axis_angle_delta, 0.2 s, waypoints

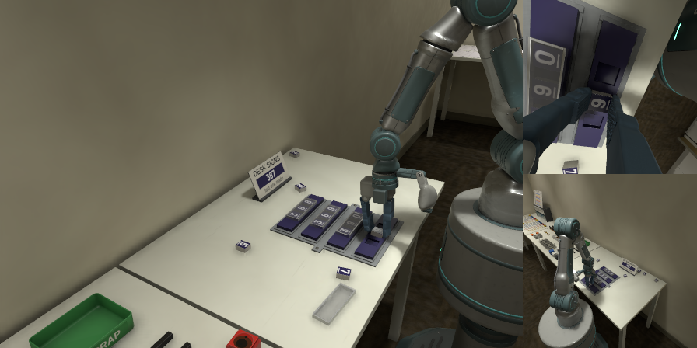R 288 212 33, -13 4 -99, -99 -7 13, 30. Base. Camera -28 1178 678, 54 -72 -44, -80 -60 -1

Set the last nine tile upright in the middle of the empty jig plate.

position: 0.1 0.1 -0.2; rotation: -0.85 0.53 0.01 2.8; gripper: 2.1
base: 0.0 0.0 0.0
